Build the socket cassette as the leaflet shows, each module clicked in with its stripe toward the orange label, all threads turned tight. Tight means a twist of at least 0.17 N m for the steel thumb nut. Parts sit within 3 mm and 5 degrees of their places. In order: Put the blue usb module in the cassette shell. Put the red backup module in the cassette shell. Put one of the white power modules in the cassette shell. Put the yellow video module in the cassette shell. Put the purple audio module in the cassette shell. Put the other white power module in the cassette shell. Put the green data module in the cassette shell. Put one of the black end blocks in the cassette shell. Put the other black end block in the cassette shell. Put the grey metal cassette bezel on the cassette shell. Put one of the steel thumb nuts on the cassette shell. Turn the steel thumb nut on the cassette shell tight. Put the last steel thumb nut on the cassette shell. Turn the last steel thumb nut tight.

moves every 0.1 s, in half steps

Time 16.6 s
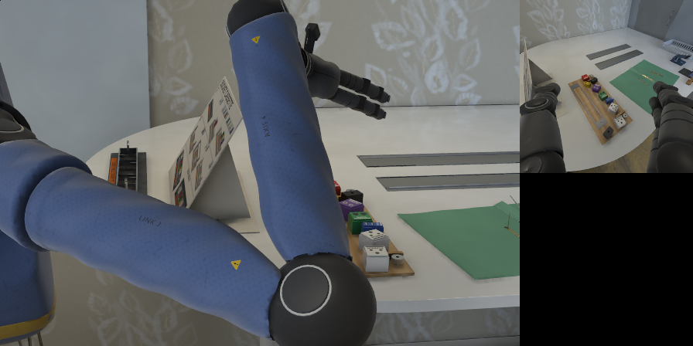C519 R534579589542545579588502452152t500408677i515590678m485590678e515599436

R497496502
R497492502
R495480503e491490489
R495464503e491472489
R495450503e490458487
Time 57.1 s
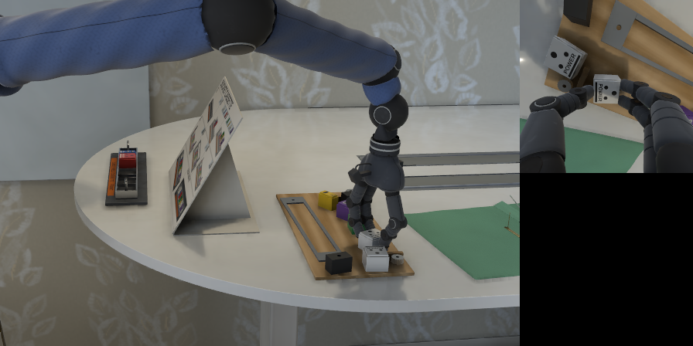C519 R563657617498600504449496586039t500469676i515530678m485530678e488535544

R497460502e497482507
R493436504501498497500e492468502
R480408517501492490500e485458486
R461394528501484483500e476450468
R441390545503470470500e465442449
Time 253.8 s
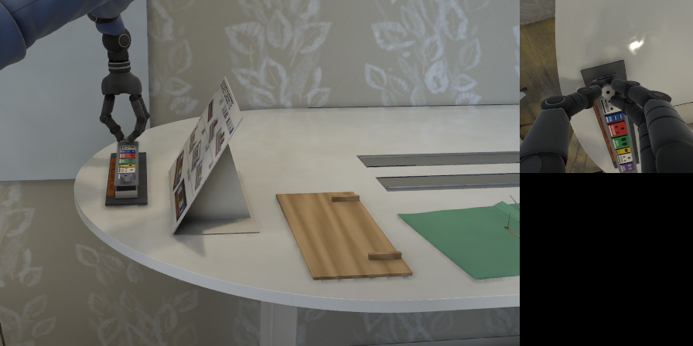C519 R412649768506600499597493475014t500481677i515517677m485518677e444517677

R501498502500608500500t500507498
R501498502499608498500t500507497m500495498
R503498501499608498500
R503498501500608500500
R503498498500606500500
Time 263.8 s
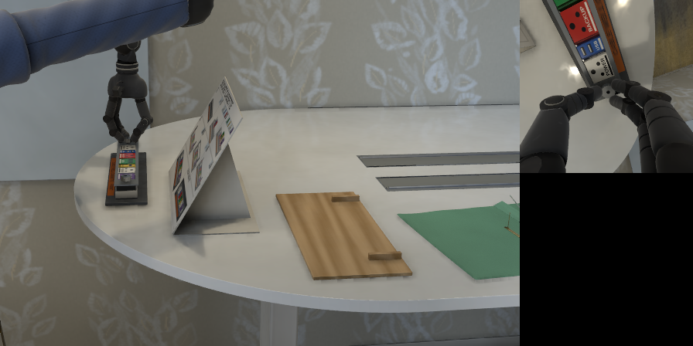C519 R413650768499600501407499538013t500481676i515517677m485516677e460545671

R496498498498586501500e500500500
R495498499500586500500e499486498
R495496499500586500500
R495496499500586500500e505512497
R496498500501588502500t500513494i500490496e499490498
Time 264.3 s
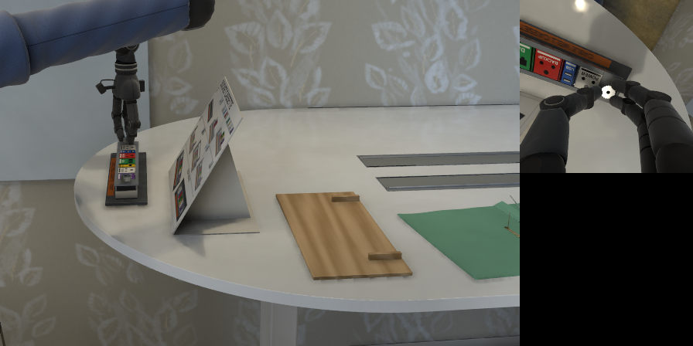C519 R413650767500600501462499593013t500482675i515517677m485516677e461546671

R494496501500592500500
R496496500500592500500e501512502
R497498502500582500500t500514494m500491497e497484499
R497498502500568500500t500515494i500489496e486454504
R497496502500540500500e488460503
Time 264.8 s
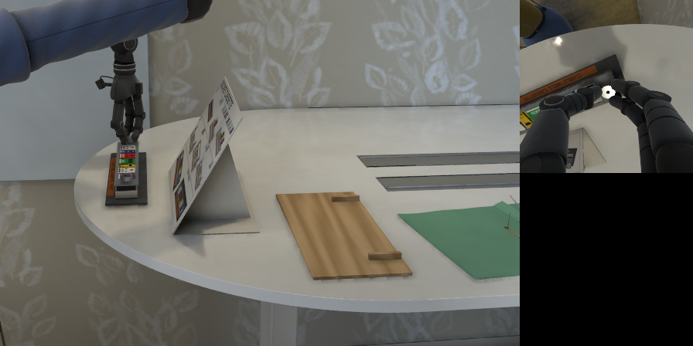C519 R412650767501600501537499593012t500481675i515517677m485516677e459541672

hold
hold
hold
R498496501502494499500t500508497i500495498m500496498e497490499
R498494501502484499500t500501500i500499500m500501500e493470497
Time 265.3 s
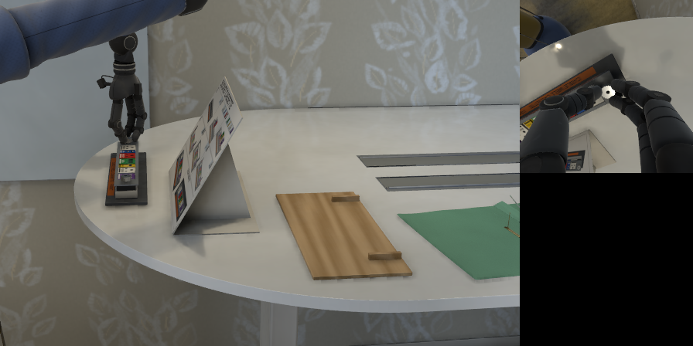C519 R412650767501600501542499591013t500481675i515517677m485516677e458538672

R498492501500462500500t500499500i500501500m500502500e486452499
R498492501500438500500t500498500i500503500m500503500e486454499
R499496498500418500500t500497499i500503499m500503500e487462498
R501498497500404500500i500503500
R502496499500404500500e495484499
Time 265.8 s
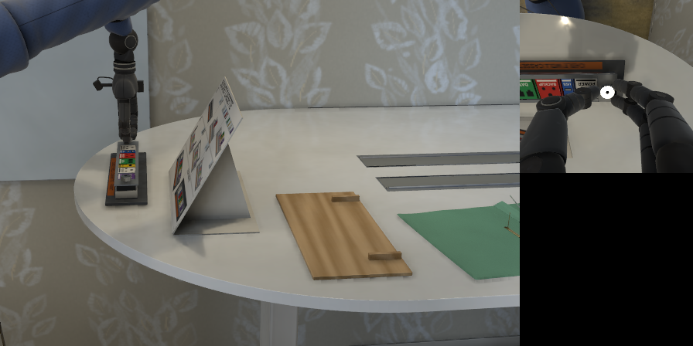C519 R413649767500600501484499599020t500477675i515520677m485519677e454526672

R500496500501410502500m500502500
R500498500501412502500t500499501i500502501m500503501e487474501
R500498500500406500500i500503501m500503501
R497498499500400500500t500498501m500503501
R497498502500398500500e472460508
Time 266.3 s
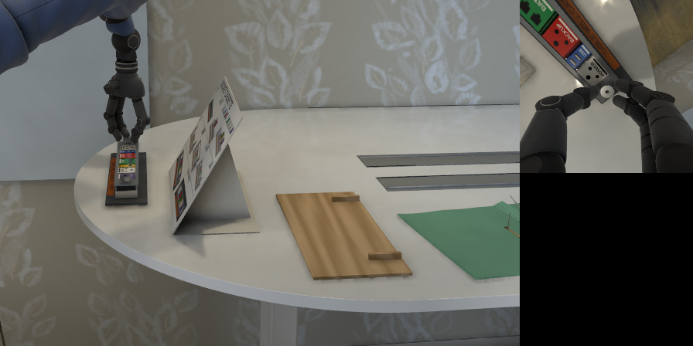C519 R413649768498600500414498551025t500476676i515523678m485523678e449518673

R500498500500396500500
R500498500500394500500e461454509
R498498501501394502500
R497496499501400502500
R497496499502408499500
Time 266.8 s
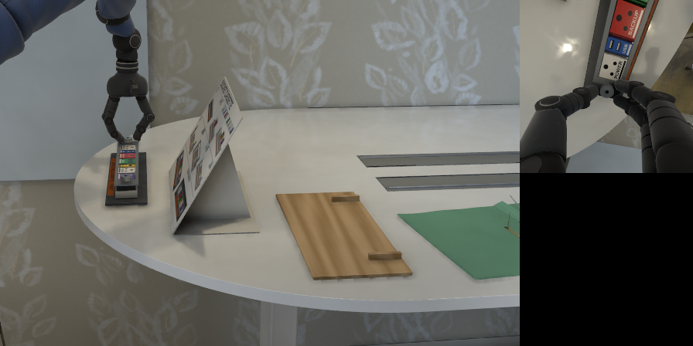C519 R413649768498600499409498458026t500475676i515523678m485524678e439507676

R497498499502414499500e481486507
R497498499500414500500e498502504
R497498499501414502500e507512503
R497498499501414502500e499504503
R496498498500416500500e502508503
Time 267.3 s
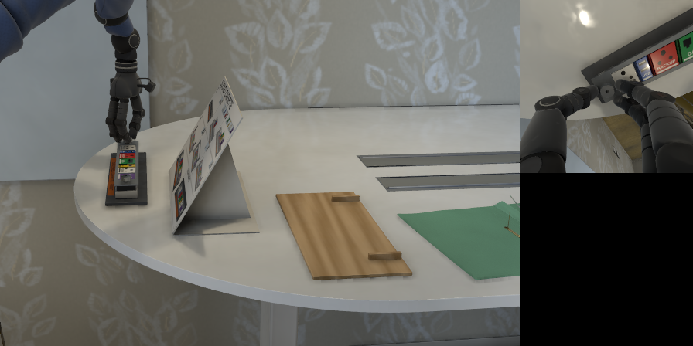C519 R413650768499600498467498406026t500475676i515523678m485524678e436505677

R496496498500414500500e499504503
R496498498500414500500e504508502
R496498498502414499500e503506501
R496498498502414499500e503504501
R497496499500414500500e505508501
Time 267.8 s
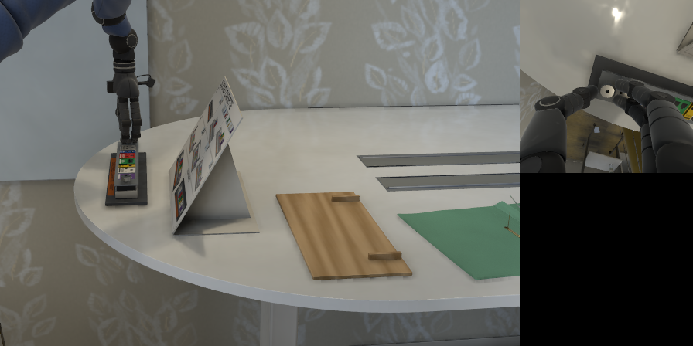C519 R412649768501600499544498410026t500475676i515523678m485524678e436505677

R496498498500414500500e503504501
R498498497500414500500e508508498
R498496497500414500500
R498498497500414500500e504504500
R496498498500414500500e503502498
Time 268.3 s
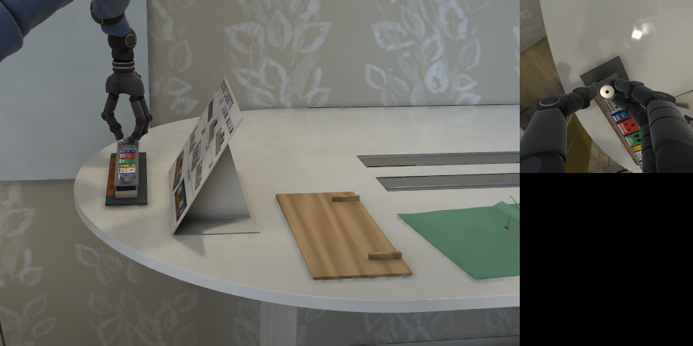C519 R412649768502600499595498469026t500475676i515523678m485524678e436504677

R498500497501414502500e502500499
R498500497500418500500e502500499
R498500497500428500500
R498500497500450500500
R499498498500478500500
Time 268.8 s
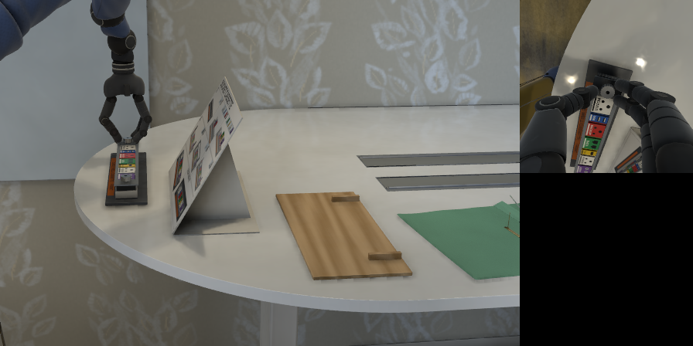C519 R412650768502600500594498535026t500475676i515523678m485524678e435503677

hold
hold
R499498498500502500500t500504500i500495500m500495500
R499498498500506500500
R497498499500512500500t500504500m500495500
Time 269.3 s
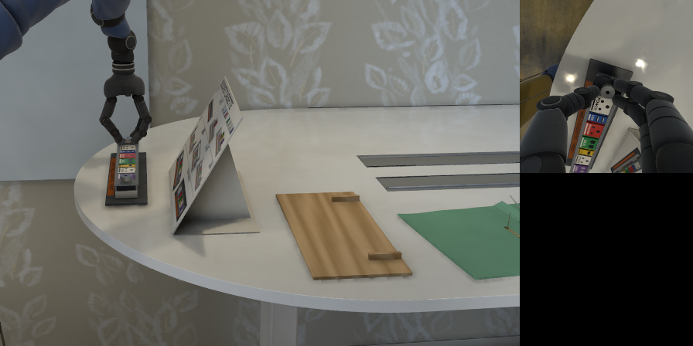C519 R412650768501600500593499536021t500477676i515520678m485521678e435503677

R498498501500520500500t500500501i500499500m500499500
R500498500502542499500t500506498i500495498m500495498
R497498499502564499500t500515494i500488496m500488496
R499498498500586500500t500520491i500485494m500484494
R500496500500600500500t500517493i500487496m500487496
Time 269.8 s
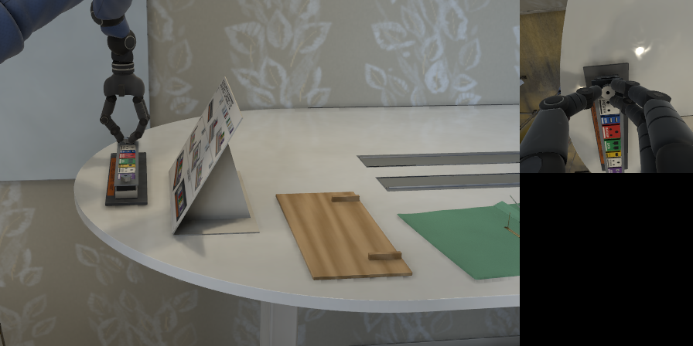C519 R412650768501600500599499489013t500481676i515516677m485516677e440509676

R500496500500604500500t500516494i500489496m500489496
R500496500499604498500t500514495i500490497m500491497
R500496500499606498500t500513495i500491497m500492497
R500496500500606500500t500511496i500493498m500494498
R500498500500606500500t500510496i500494498m500494498
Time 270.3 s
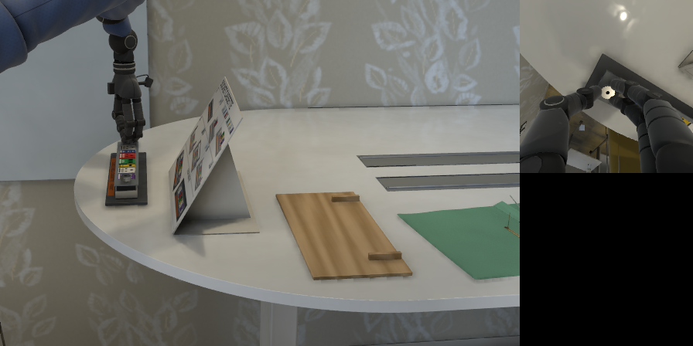C519 R412650768501600499547499412013t500481676i515516677m485516677e449522675

R502498499500606500500t500508497m500495498
R502496499499604498500i500495498m500495498
R499496498499602498500t500507497m500496498
R499498498500600500500i500496498e517540497
R501498497500600500500
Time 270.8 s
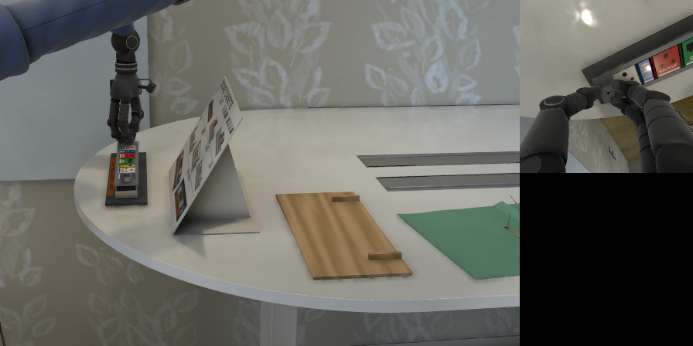C519 R413651768499600499455499411014t500481676i515517677m485517677e455534674

R499496498500600500500t500508497i500494498m500494498
R498496497500600500500t500510496i500492497m500492497
R498496497500600500500t500511496i500491497
R499496498499602498500
R498496497497600499500e507532500
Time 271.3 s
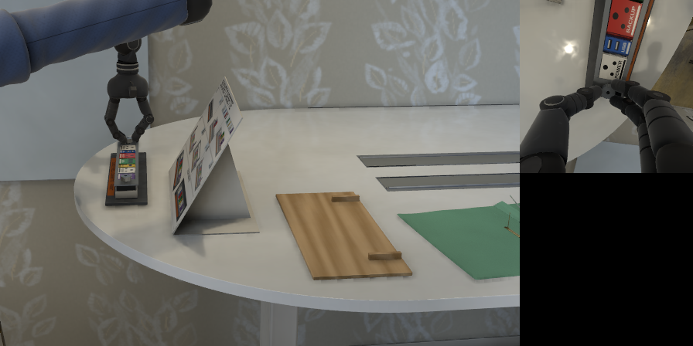C519 R413651768499600500402499482013t500481676i515517677m485517677e459545672

R496496498500596500500t500510496e505508497
R497498499500592500500t500509497i500492497e501492497
R496496498500590500500m500493498
R497496499500588500500m500494498e505512497
R497498499500588500500i500493497e501490497
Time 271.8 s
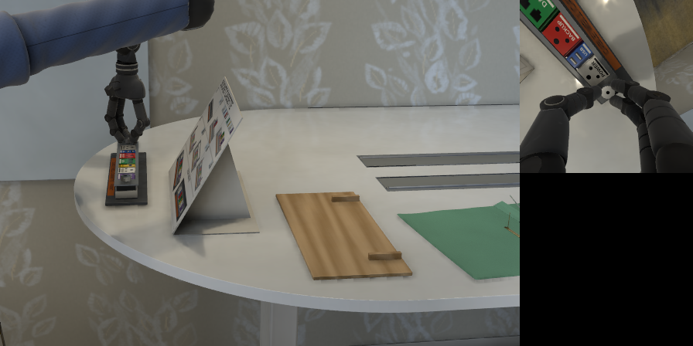C519 R413651767499600501422498563013t500481676i515516677m485516677e460547671

R497496499500590500500t500508497i500493498m500495498
R497496499500588500500i500494498e501512502
R497498499500588500500t500507497m500496499e498496501
R496498500500588500500e497492502
R496496500500588500500m500497499e500502500
